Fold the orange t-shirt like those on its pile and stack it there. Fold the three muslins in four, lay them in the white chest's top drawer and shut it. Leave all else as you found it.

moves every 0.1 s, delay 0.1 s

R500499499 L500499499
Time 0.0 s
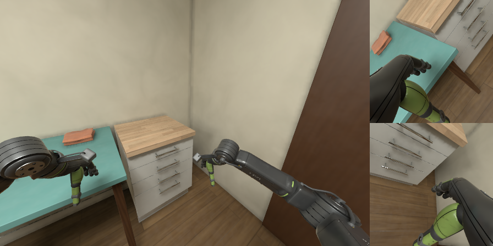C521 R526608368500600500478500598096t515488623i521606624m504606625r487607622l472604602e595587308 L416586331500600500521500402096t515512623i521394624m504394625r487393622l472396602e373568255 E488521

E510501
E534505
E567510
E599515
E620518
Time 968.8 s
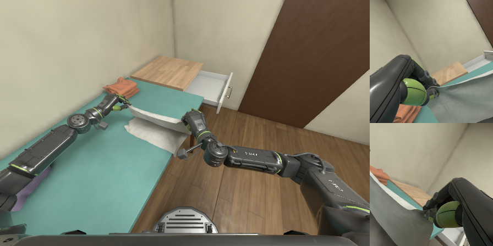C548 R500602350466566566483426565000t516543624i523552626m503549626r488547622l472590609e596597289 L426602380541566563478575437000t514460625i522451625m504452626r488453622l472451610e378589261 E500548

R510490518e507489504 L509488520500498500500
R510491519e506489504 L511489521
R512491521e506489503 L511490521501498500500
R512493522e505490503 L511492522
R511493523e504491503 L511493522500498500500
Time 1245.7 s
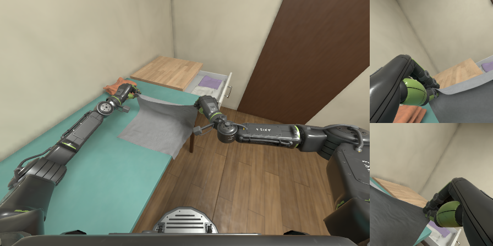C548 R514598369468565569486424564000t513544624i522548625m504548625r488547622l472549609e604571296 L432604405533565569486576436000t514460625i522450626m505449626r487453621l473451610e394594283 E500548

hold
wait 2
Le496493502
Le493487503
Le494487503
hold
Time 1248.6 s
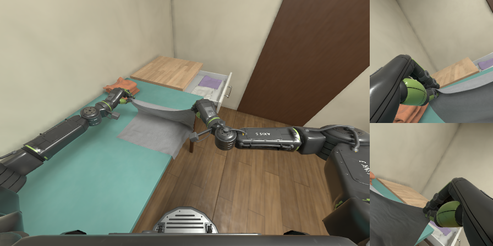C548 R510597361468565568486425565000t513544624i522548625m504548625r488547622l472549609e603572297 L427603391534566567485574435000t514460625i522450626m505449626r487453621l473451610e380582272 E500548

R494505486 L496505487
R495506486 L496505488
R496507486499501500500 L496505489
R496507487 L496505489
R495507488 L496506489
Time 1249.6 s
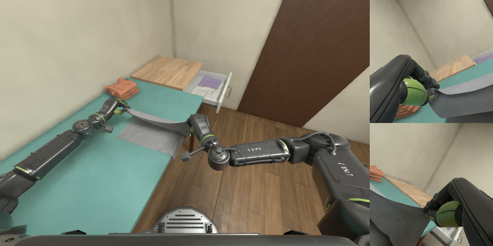C548 R504606347469566568487426566000t513544624i522548625m504548625r488547622l472549609e598581298 L422610380534566567485574435000t514460625i522450626m505449626r487453621l473451610e379590260 E500548

R496508489e495508500 L497507490
R496509488e495509499 L496507490
R496509488e495509499 L497507490
R496508489e494509499 L497507490
R496509489e494510499 L496507490
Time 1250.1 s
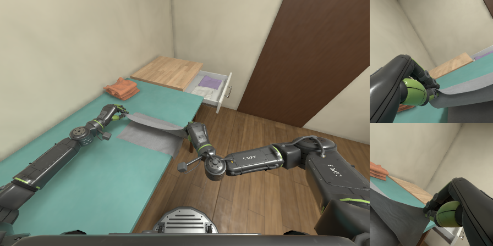C548 R501611341468566568487426566000t513544624i522548625m504548625r488547622l472549609e595585298 L419615375534566567485574435000t514460625i522450626m505449626r487453621l473451610e380595254 E500548

R496509489e494510499 L496507490
R496510489e495509499 L497507490
R496509489 L497507490
R496509488 L497507490
R496510489 L497507490
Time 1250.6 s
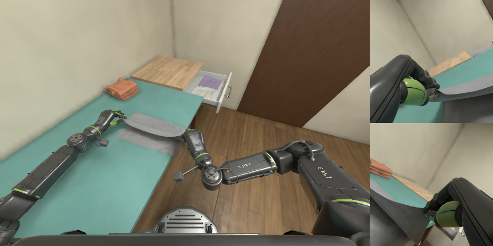C548 R499616336469566568487426566000t513544624i522548625m504548625r488547622l472549609e592590297 L417619370533566567485574435000t514461625i522450626m505449626r487453621l473451610e382600248 E500548

R496510489 L497507490
R496509489 L496507490
R497510490 L496507490
R497510490 L497508490
R496510489e493508498 L498508491
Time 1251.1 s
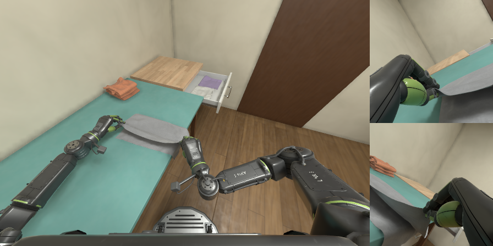C548 R496623330469566568487426566000t513544624i522548625m504548625r488547622l472549609e589596295 L414624364533566567485574435000t514461625i522450626m505449626r487453621l473451610e384604243 E500548

R497510490e493506499 L497507491
R498508492 L497505492
R498505494 L499504494
R500502497
R501500499
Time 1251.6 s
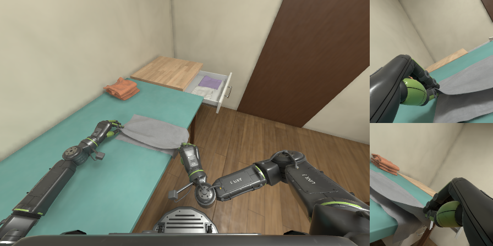C548 R494628326469566568487426566000t513544624i522548625m504548625r488547622l472549609e586600294 L413629361534566567485574435000t514461625i522450626m505449626r487453621l473451610e387607239 E500548

hold
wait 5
R501500498 L500500498
R500501497 L499501496
R500502496 L499502495
R500503496501499501500 L499502494
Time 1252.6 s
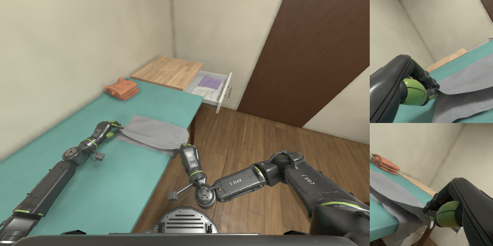C548 R494628325469566568487426566000t513544624i522548625m504548625r488547622l472549609e586601293 L412629360533566567485574435000t514461625i522450626m505449626r487453621l473451610e387608238 E500548

R500504496 L499502494
R500505495500500500500 L499501495
R499505495 L499502495
R499504496 L499503495500501500500
R500504497 L499503496
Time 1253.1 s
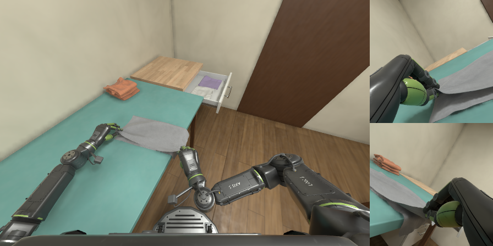C548 R493631323468566568487425565000t513544624i522548625m504548625r488547622l472549609e585602292 L411631358533566567485574435000t514461625i522450626m505449626r487453621l473451610e389609235 E500548

R500505497 L499502496
R500504497 L500501497
R500502498 L501500498
hold
hold
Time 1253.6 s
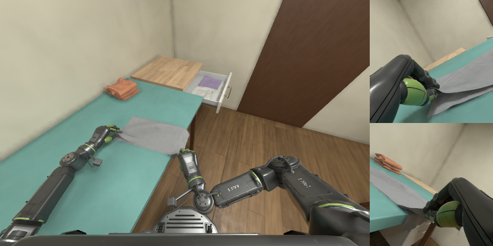C548 R492634322468566568487425565000t513544624i522548625m504548625r488547622l472549609e584604291 L410633356534566567484574435000t514460625i522450626m505449626r487453621l473451610e390610234 E500548

hold
R501499499t503516494i498490496m500495498l500501501 L501499499t503480493i498511496m500505497l499499500
Rt503506497i499499499m500502499r499507500l499506501 Lt502490496i499502499m499499498r500493501l498493501
Rt502490500i500513502m500510501r499513501l499513501 Lt502505499i500490500m499490499r499486501l498486501
Rt502484500i500517501m500518500r500519500l500518500 Lt502513499i500488500m500488499r500484500l500484500
R500499499t502481501i501517501m501514500r500516500 Lt502515500i500483500m500487500r501490499l501486499
Rt501488500i499512499m500512499 Lt500511500i500487499m500491500r501491499
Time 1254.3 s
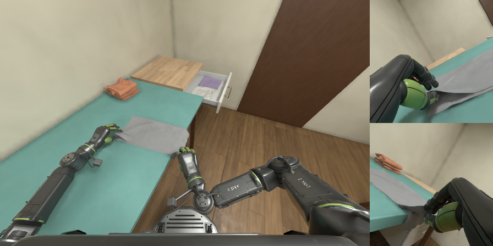C548 R492634322468566568487425565010t515534624i522559627m504560626r487562622l471563610e584604291 L410633356534566567484574435011t515467624i521441626m504439625r487439622l471437610e390610234 E500548

Rt500495500i499506499m500505500l501504499 Lt500504500i500493499r500494500l501495499
R501500499 Li500499500
L501499499500499500500
R501499499l500501500
L501498499
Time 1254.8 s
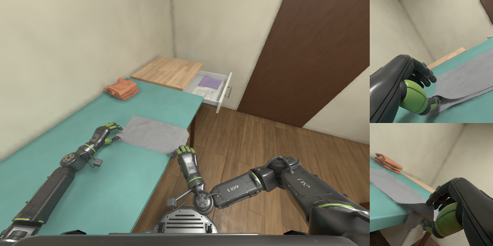C548 R492634322468566568487425565027t515526624i521567626m504568626r487569622l472570609e584604291 L410633356534566567485574435026t515474624i521432626m504433625r487432621l473430609e390610234 E500548

hold
hold
L500499499
hold
L501499499
hold
R501500500
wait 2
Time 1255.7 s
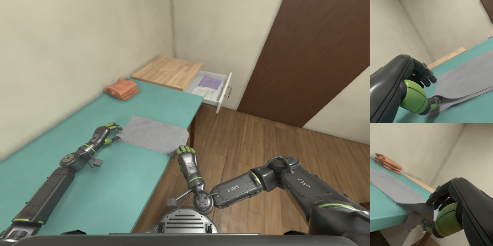C548 R492634322468566568487425565027t515526624i521567626m504568626r487569622l472570609e584604291 L410633355534566567485574435026t515474624i521433626m504433625r487432621l473430609e390610234 E500548

R501499499
hold
R501499498 L500498499
R501499496e498499502 L499498497
R501499494 L499498494
R501499492500500499500 L498498492
R502499491 L497498491
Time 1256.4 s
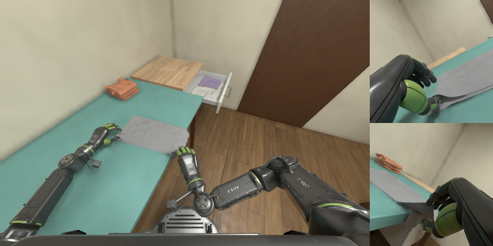C548 R492634320468566568486425565027t515526624i521567626m504568626r487569622l472570609e584604291 L410633354534566567485574435026t515474624i521433626m504433625r487432621l473430609e390610232 E500548

R502499491 L497498491
R501499491 L497498492
R501499490 L497499492
R501499491 L497498492
R501498491 L498498491
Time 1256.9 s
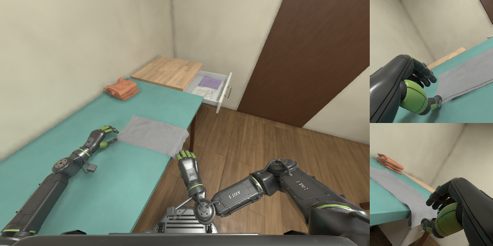C548 R493634315468566568486426565027t515526624i521567626m504568626r487569622l472570609e583606290 L407632349533566567485574435026t515474624i521433626m504433625r487432621l473430609e390609228 E500548

R501498491 L497497492
R501498491e497502500 L497498492
R500497491 L497497492
R500497491 L498497491500501500500
R501497492 L498497493
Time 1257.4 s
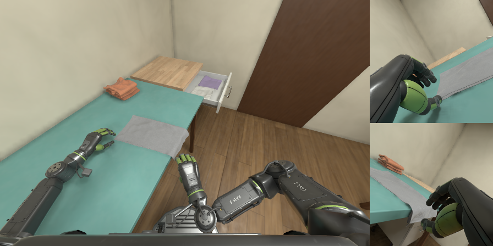C548 R493633310468566568486426565027t515526624i521567626m504568626r487569622l472570609e582608289 L405631345534566567485574435026t515474624i521433626m504433625r487432621l473430609e390608224 E500548

R501497494 L499498495
R501499496 L500499497
hold
hold
hold
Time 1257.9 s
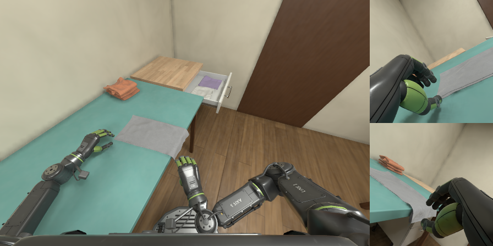C548 R493632308468566568486426565027t515526624i521567626m504568626r487569622l472570609e582609288 L405631343534566567484574435026t515474624i521433626m504433625r487432621l473430609e390608222 E500548

hold
hold
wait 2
R503494500t500489500i500512500m500511500r500510500l500512500 L502490497501500501500t500511500i500488500m500488500r500489500l500490500e495494496
R507489501t500480500i500521500m500515500r501516500l500518501 L505481494502500501500t500520500i500479500m500481501r500481500l500480500e492489491
R510486502502500500500m500515500l501516500 L509474491502500501500m500481500
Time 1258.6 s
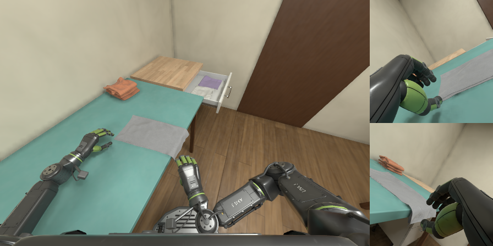C548 R493630308468566568486426565037t515521624i521573626m504573626r487573622l472576609e583608288 L405628342533565568484575436036t515479624i521427626m504427625r487427622l472425609e389607221 E500548

R512483503503499500500m500512500r500512499 L512470489503500501500r500489500
R513483504503499499500l501503499e513487505 L516472491503500501500
R514483506l499504499e513485506 L520477494503501501500
R515483508503499500500 L525480495503501501500
R515484509503498500500 L529481495503501500500
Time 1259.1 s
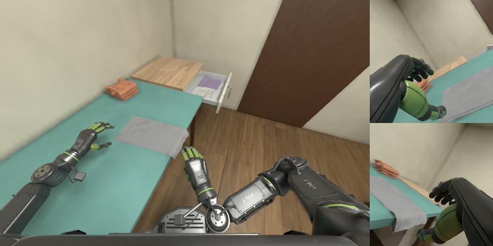C548 R500622311468563571484423562067t515506624i521588626m504588626r487589621l473589609e589603290 L413615338533563571482578440067t515494624i521412626m504412625r487412622l472410609e385600216 E500548

R516485510503499499500 L533482496503501500500
R516485511503499499500 L536484496503501500500
R515485511503498500500 L537486497503502501500
R515486511503498500500e519479500 L537488497503502500500
R515488511503499500500e517480499 L537491496503501500500
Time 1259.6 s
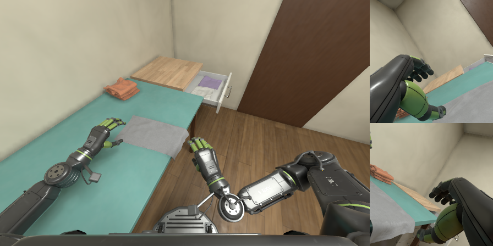C548 R508613317466559573482420557067t515506624i521588626m504588626r487589621l472590609e600593290 L432606336534559573480581444067t515494624i521412626m504412625r487412622l472410609e382596217 E500548

R514489511503499500500 L536493495503501500500e499503513
R514489510503499500500 L535494495503501500500e501507514
R513489509503499500500 L535496495503501500500e503509515
R513490509503499500500 L535496495503501500500e505511516
R512491509503499500500 L535496495503501500500e508514516
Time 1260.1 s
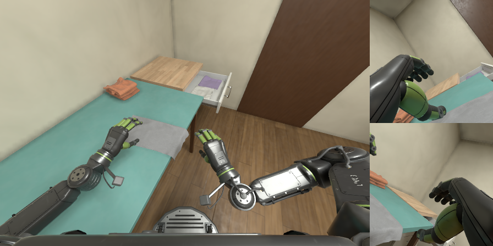C548 R515607322465555576480417552067t515506624i521588626m504588626r487589621l472590609e609583288 L451603333535555576480584449067t515494624i521412626m504412625r487412622l472410609e381598225 E500548

R512491509502499500500 L535497494502501500500e511517516
R512492509502499500500 L535498494502501500500
R511492509503499500500 L536498494503501500500
R510493508503499500500 L535498494503501500500
R508495506 L527499495
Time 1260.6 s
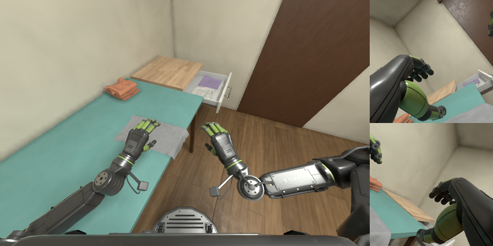C548 R521603328464552577479414547067t515506624i521588626m504588626r487589621l472590609e616575283 L471602330536551578479586454067t515494624i521412626m504412625r487412622l472410609e388608233 E500548

R506496504501500500500 L519499496501500500500
R502497502501500500500 L509499498
R500499500
L499500500500501500500
hold
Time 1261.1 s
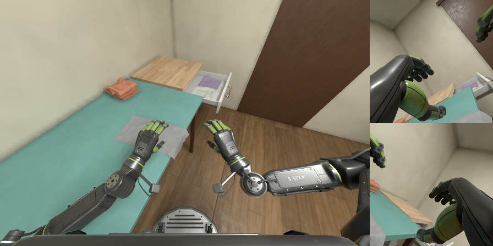C548 R523602329463551578479414546067t515506624i521588626m504588626r487589621l472590609e618573281 L478602329536550579479587455067t515494624i521412626m504412625r487412622l472410609e393614237 E500548

hold
L500499499
hold
R499499500
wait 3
B500498502
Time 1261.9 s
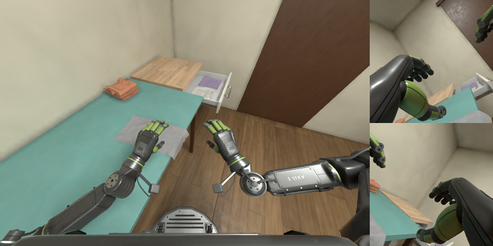C548 R523602329463551578479414546067t515506624i521588626m504588626r487589621l472590609e618573281 L478602329536550579479587455067t515494624i521412626m504412625r487412622l472410609e393613237 E500548

B500494508
B501487516
B501480524
R503500500 B501473533
B502467541
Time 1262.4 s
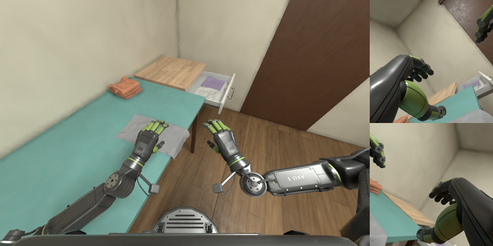C548 R523602329464551578479414546067t515506624i521588626m504588626r487589621l472590609e619573281 L478602329536550579479587455067t515494624i521412626m504412625r487412622l472410609e394613237 E500548

B503462548
B503457554
B504451560
B505446566
B505443571
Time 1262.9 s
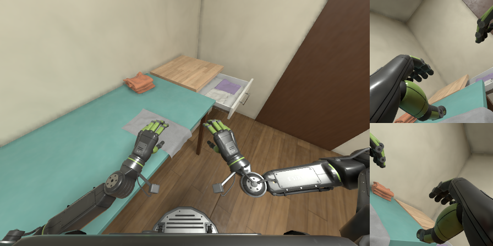C548 R523602329464551578479414546067t515506624i521588626m504588626r487589621l472590609e619573281 L478602329536550579479587455067t515494624i521412626m504412625r487412622l472410609e394613237 E500548

B505441574
B506438577
B506437579
B506436581
B507435581
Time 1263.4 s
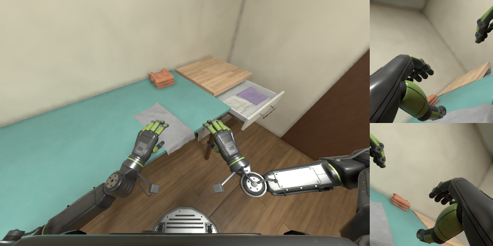C548 R523602329463550578479414546067t515506624i521588626m504588626r487589621l472590609e618573282 L478602329536550579479587455067t515494624i521412626m504412625r487412622l472410609e393613237 E500548

B507435581
B506437579
B506439577
B505442573
B505445569
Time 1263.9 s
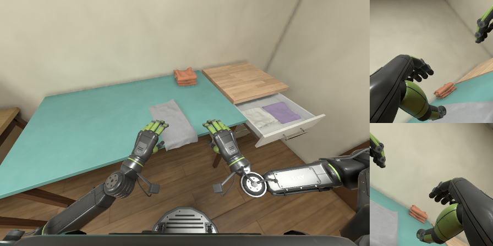C548 R523602329463550578479414546067t515506624i521588626m504588626r487589621l472590609e617573282 L477602329536550579479587455067t515494624i521412626m504412625r487412622l472410609e392613237 E500548

B504448564
B504453558
B503458553
B503463546
B502469538
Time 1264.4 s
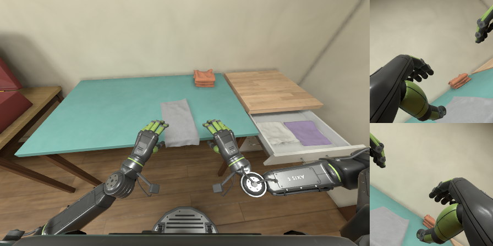C548 R523602329463550578479414546067t515506624i521588626m504588626r487589621l472590609e617573281 L477602329536550579479587455067t515494624i521412626m504412625r487412622l472410609e392614237 E500548

B501476530
B500483522
B500489513
hold
hold
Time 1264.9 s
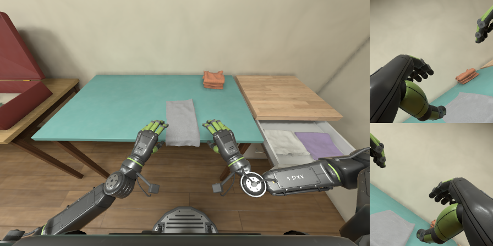C548 R522602329463551578479414546067t515506624i521588626m504588626r487589621l472590609e617573281 L477602329536550579479587455067t515494624i521412626m504412625r487412622l472410609e392613237 E500548

hold
hold
hold
hold
R500503500e500504500 L500503500e500504500
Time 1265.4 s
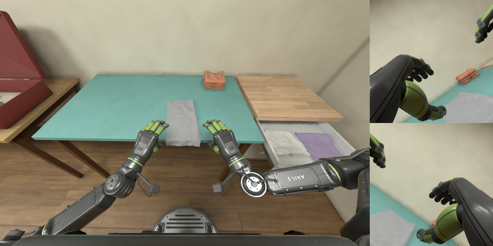C548 R523602329463551578479414546067t515506624i521588626m504588626r487589621l472590609e618573281 L478602329536550579479587455067t515494624i521412626m504412625r487412622l472410609e393613237 E500548

R500510500e500511500 L500510500e500511500
R499518499e500518500 L499518499e500518499
R499523499e499523500 L500523499e501522497
R500524499e499523500 L500524499e502522497
R500522500e500521500 L500522500e501521498
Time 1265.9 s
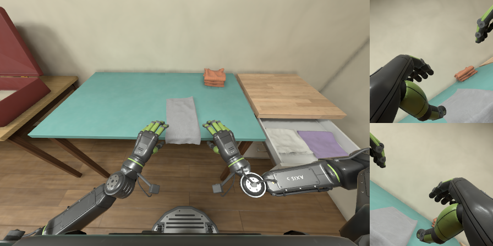C548 R523603329463551578479414546067t515506624i521588626m504588626r487589621l472590609e618574281 L478603329536550579479587455067t515494624i521412626m504412625r487412622l472410609e394614236 E500548

R500520500e500520500 L500520500e500520500
R500518500e500519500 L500518500e499519501
R500518500e500519500 L500518500e500519500
R499517500e500519500 L500517500e499519501
R499518499e500520500 L500519500e499520500
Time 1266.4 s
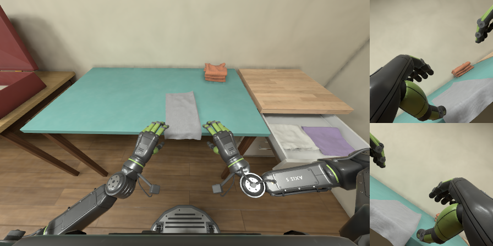C548 R523604329463551578479414546067t515506624i521588626m504588626r487589621l472590609e617574281 L478604329536550579479587455067t515494624i521412626m504412625r487412622l472410609e394614236 E500548

R500518499e500519500 L500518500e499519501
R500514500e501517500 L500514500e498518503
R500507501e501510500 L500507500e497511504
Le498503502
R500499500 L499499500
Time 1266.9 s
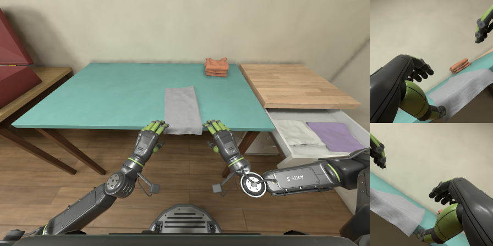C548 R523602329463551578479414546067t515506624i521588626m504588626r487589621l472590609e618573281 L478602329536550579479587455067t515494624i521412626m504412625r487412622l472410609e393614237 E500548

hold
hold
R497504500504500502500 L501503500504500498500
R495507500508500504500 L501505500508500496500
R495507499508500504500 L501504500509500495500e536522466
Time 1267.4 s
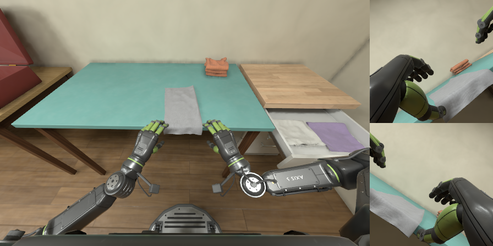C548 R522603329463548579480412544067t515506624i521588626m504588626r487589621l472590609e617575282 L478602329537547580480588457067t515494624i521412626m504412625r487412622l472410609e395615235 E500548

R496506500507500503500 L502504500508500496500e538520469
R496505500506500502500 L500509501505500498500e532514476
R496505500506500502500 L499510502504499498500e518507487
R495506501506500503500 L500507501505500497500e507502497
R494508502508500504500 L503508501508501496500e492498510
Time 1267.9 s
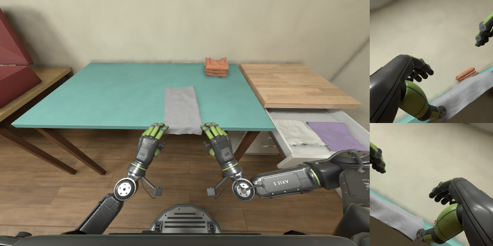C548 R520605330460535585485406531067t515506624i521588626m504588626r487589621l472590609e612581284 L478605330539534586486594469067t515494624i521412626m504412625r487412622l473410609e411623221 E500548

R493511503511500505500 L503511503511501495500e481495523
R493514503511500505500 L501512504511501495500e482495528
R494514504510500504500 L500513505510501495500
R496513505508500504500 L501513506508500496500
R498513506506500503500 L501513506507500497500
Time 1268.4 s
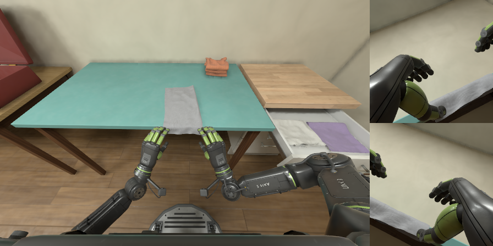C548 R517611331458515590493401513067t515506624i521588626m504588626r487589621l472590609e604591287 L479611332542515590494599486067t515494624i521412626m504412625r487412622l473410609e405621231 E500548

R499513509505500502500 L500513508505500498500
R499513511504501502500 L499513511504500498500
R499511513503501502500 L499511514503500499500
R499507514502500501500 L499507515
R499504515e493498507 L499503515501500500500
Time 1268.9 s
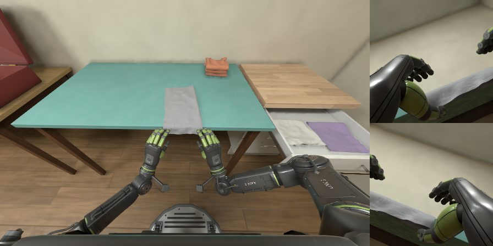C548 R516617337458504591499400504067t515506624i521588626m504588626r487589621l472590609e598597288 L479618337542504590498600496067t515494624i521412626m504412625r487412622l473410609e407623239 E500548

R499501516 L498501515
R499500517 L498500517
R499500518 L499500519499500500500
R499498515 L499498516
R499495511 L499495510
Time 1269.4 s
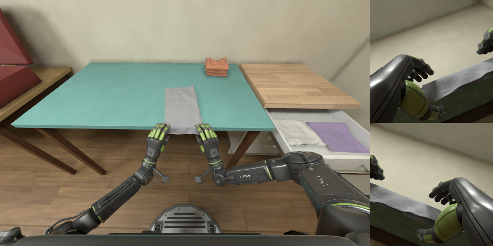C548 R515619346458503591499400503067t515506624i521588626m504588626r487589621l472590609e594596291 L478619347543504590498600497067t515494624i521412626m504412625r487412622l473410609e410624247 E500548

R500493506 L499493505
R500491501 L500491501
R501492499 L500493500
L500497499
hold
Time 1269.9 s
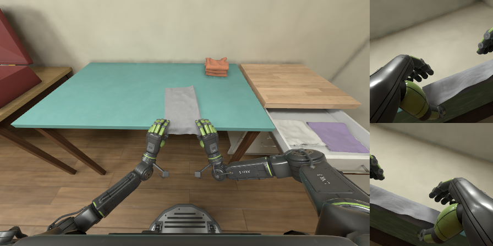C548 R515616349458503591499400503067t515506624i521588626m504588626r487589621l472590609e595594292 L478616350543504590498600497067t515494624i521412626m504412625r487412622l473410609e410624249 E500548

hold
hold
hold
hold
L499499499
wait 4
R499497499 L501497500
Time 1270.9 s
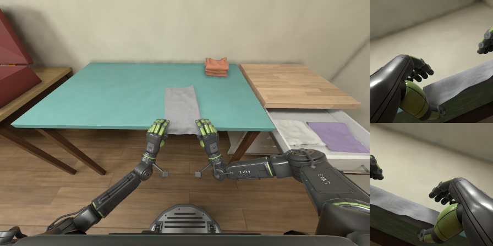C548 R515616349458503591499400503067t515506624i521588626m504588626r487589621l472590609e595594292 L478616349543504590498600497067t515494624i521412626m504412625r487412622l473410609e410624248 E500548

R499494499 L501494500
R500493500 L500493499
R500493500 L500493499
R500494499 L500494499
R500495498 L500495499
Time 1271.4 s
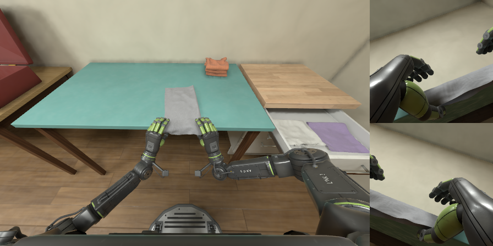C548 R515613349458504591499400503067t515506624i521588626m504588626r487589621l472590609e596593292 L478613349543504590498600497067t515494624i521412626m504412625r487412622l473410609e409624248 E500548

R500496497 L500496498
R500497496 L501497496501500499500
R501498495 L501497494
R501498494 L501498493
R500498494t500502500e501498501 L500499494
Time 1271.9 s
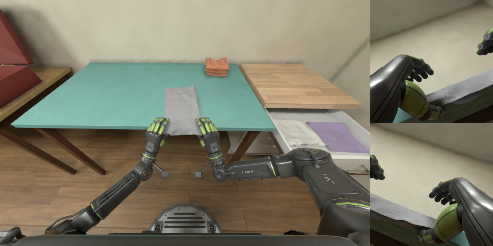C548 R515612347458503591499400503068t515505624i521588626m504588626r487589621l472590609e597593292 L478612348543503590499600497067t515494624i521412626m504412625r487412622l473410609e409624247 E500548

R500498494e501498501 L500499494
R500498495e501499500 L500498495
R500498497 L500496496
R500496499 L500495498
R500494499 L500495499
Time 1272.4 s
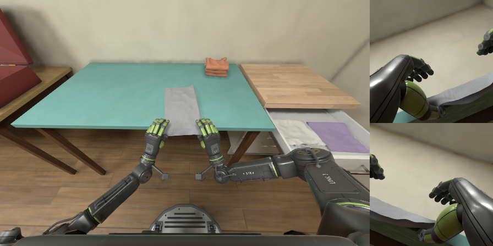C548 R515611345458503591499400503067t515506624i521588626m504588626r487589621l472590609e597592292 L478611345543503590499600497067t515494624i521412626m504412625r487412622l473410609e409624245 E500548

R500494499 L500494499
R500494500 L500494499
R500494500 L500494499
R500494500 L500495500
L500497500
